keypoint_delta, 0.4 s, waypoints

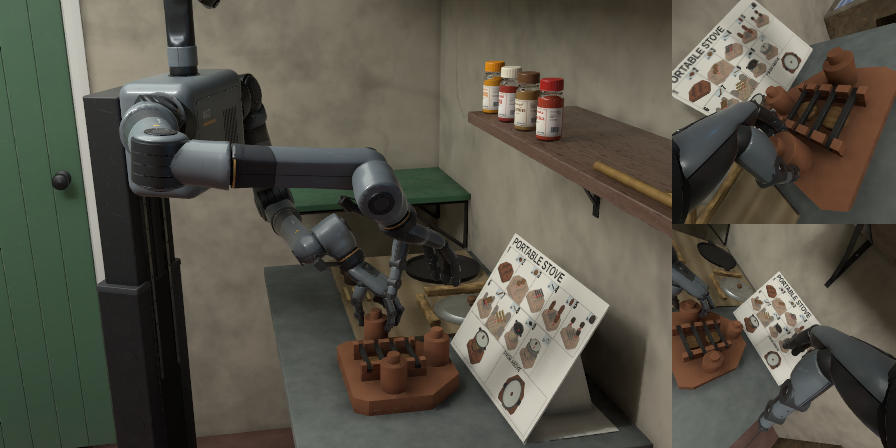R 130 530 1296, 0 100 0, 80 0 61, 96, tips 17 -13 122, 29 106 123, 6 107 125, -18 107 121. L 68 749 1612, 0 100 1, -93 0 37, 46, tips 17 -16 124, 26 -78 125, 6 -78 125, -14 -42 57. Base. Camera 845, -1 31 95, 100 3 0

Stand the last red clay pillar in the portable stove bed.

R500500500t500500500i500500500m500500500r500500500 L500510500513499494486499505t503471493i499515497m500515496r500501500 B500500500
